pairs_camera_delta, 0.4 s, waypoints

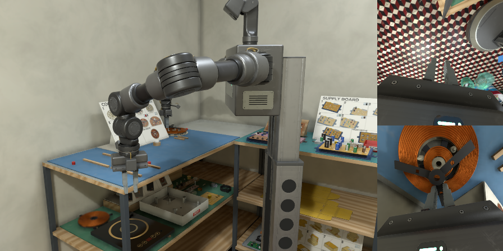R -152 4 2062, 1 98 20, 38 18 -91, 15. L -190 208 981, 1 98 20, 94 -7 33, 20. Base. Camera 1312, -1 -98 -20

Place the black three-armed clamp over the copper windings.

R: position x=+14 y=+1 z=+0 rotation rx=-0.2 ry=+0.2 rz=+0.1 grip=-6 | L: position x=+0 y=+0 z=+0 | base forward=+0 left=+0 turn_left=+0.0
